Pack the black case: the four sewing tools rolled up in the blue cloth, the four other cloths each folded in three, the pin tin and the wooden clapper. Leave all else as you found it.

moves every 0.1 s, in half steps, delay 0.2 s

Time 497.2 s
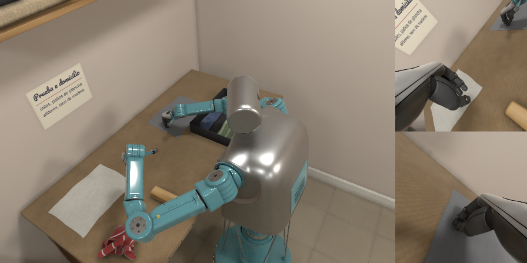C542 R438796590491599510434486574000t513546623i523549625m504550625e531739560 L413749468500600500564500424012t515466624i521440626m504440626e437723380

R467502449498502499500
R467502449498502499500e464490464
R467502449498500499500
R467502449
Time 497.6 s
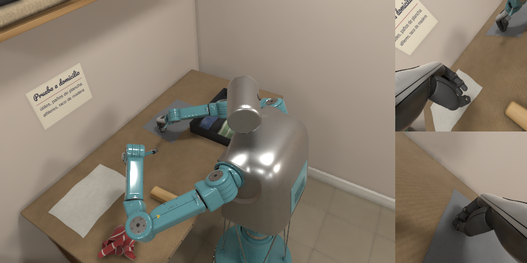C542 R431796580492599509435488575000t513546623i523549625m504550625e524739553 L413749468500600500564500424012t515466624i521440626m504440626e437723380

R468502447
R469502446
R472502445500498500500
R474502445500496500500
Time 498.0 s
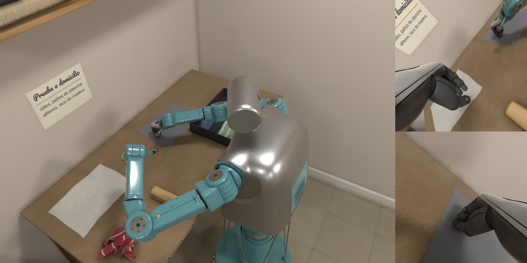C542 R424796569493599508435489575000t513546623i523549625m504550625e516737545 L413749468500600500564500424012t515466624i521440626m504440626e437723380

R477502444500496500500e478486468
R482500445500494500500e481482475
R486500445500492500500e488488482
R490502443500492500500e494498487
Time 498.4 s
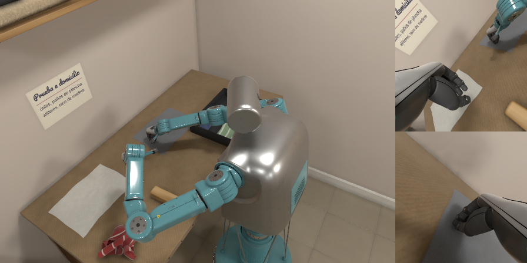C542 R419796557493599508433489574000t514546623i523549625m504550625e511735537 L413749468500600500564500424012t515466624i521440626m504440626e437723380

R496502445500490500500e499504497
R500500442498486499500
R507500442498484499500
R512502446500484500500
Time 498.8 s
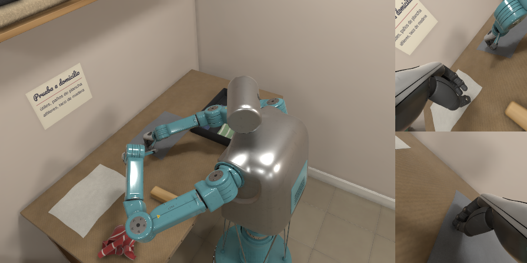C542 R416796546492599508429489569000t514546623i523549625m504550625e509734534 L413749468500600500564500424012t515466624i521440626m504440626e437723380

R509502468
hold
hold
hold
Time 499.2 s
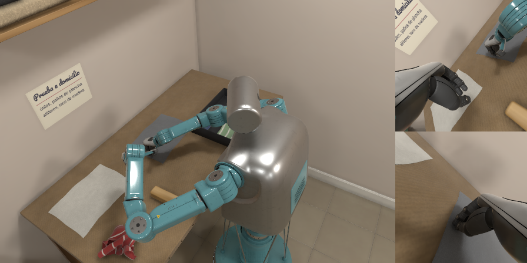C542 R418796535492599507422489562000t514546623i523549625m504550625e511736536 L413749468500600500564500424012t515466624i521440626m504440626e437723380

R500492500
R499486502
R494486516500502500500
R492494531500504500500
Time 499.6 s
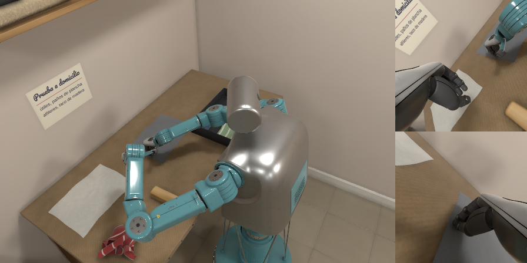C542 R418795535492599507422489562000t514546623i523549625m504550625e511736537 L413749468500600500564500424012t515466624i521440626m504440626e437723380

R492500538500504500500
R491502535500504500500
R493504522
R497508508
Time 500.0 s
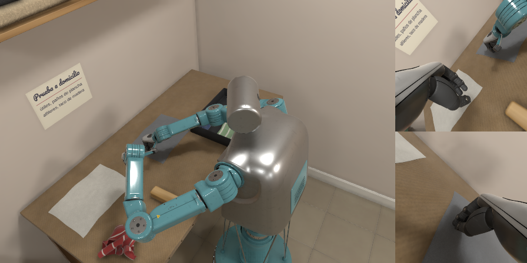C542 R417794541492599507424490564000t514546623i523549625m504550625e510735537 L413749468500600500564500424012t515466624i521440626m504440626e437723380

R500512500t503513495i497491496m501496498
R500512500t502504498i498496498m500499499
R500508500t501500500i499499500m500501500
Rt502503499i499496499m500499500
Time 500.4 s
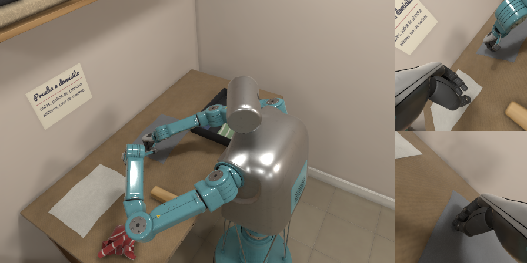C542 R416796543492599507424490564000t514545623i522550625m504551625e510735535 L413749468500600500564500424012t515466624i521440626m504440626e437723380

Rt502511495i498491496m500496498
Rt504517493i498486494m500494497
hold
R501504496
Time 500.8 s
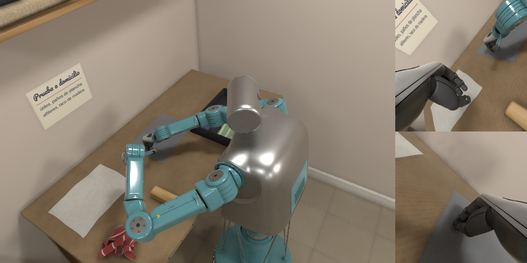C542 R416796543492599507424489564000t513546623i521550625m504551625e510735535 L413749468500600500564500424012t515466624i521440626m504440626e437723380

R497504479500498500500i496489495
R494504462500496500500i496490495
R493504452498492499500
R497504450498490499500m501494497
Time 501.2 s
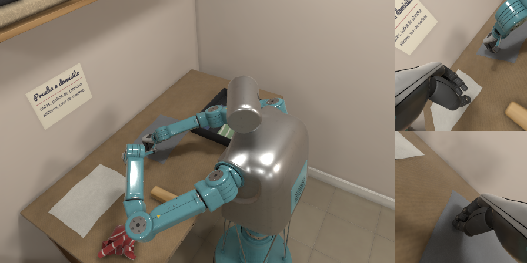C542 R415796541492599507424489564000t513547622i522548625m503551625e509735534 L413749468500600500564500424012t515466624i521440626m504440626e437723380

R503504452500490500500
R509504453500488500500e506502509
R515504455498486499500
R522504459498482499500
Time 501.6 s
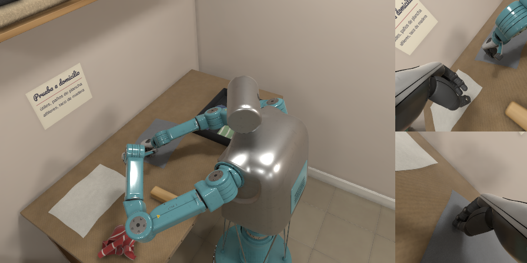C542 R415796531491599507420489559000t513548622i523548625m503551625e509736532 L413749468500600500564500424012t515466624i521440626m504440626e437723380

R528504461498482499500
R533504462500480500500
R534504463500480500500
R538504465498480499500
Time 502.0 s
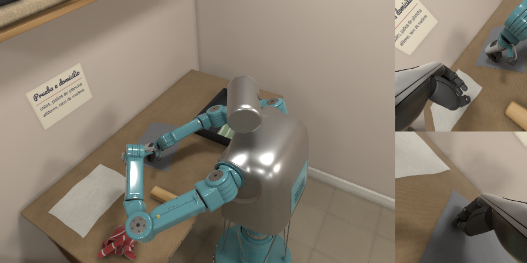C542 R420796523490599505413489548000t513548622i523548625m503551625e512737537 L413749468500600500564500424012t515466624i521440626m504440626e437723380

R539504466498480499500
R541504467499478497500e519500529
R540504469499478497500
R540504472498480499500
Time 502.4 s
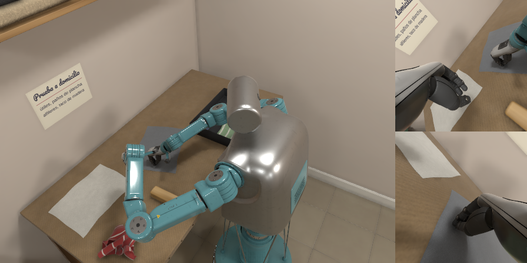C542 R427796516489599504407488535000t513548622i523548625m503551625e516739543 L413749468500600500564500424012t515466624i521440626m504440626e437723380

R542504473498482499500
R544504474501480498500
R543504476501480498500
R542504477498482499500
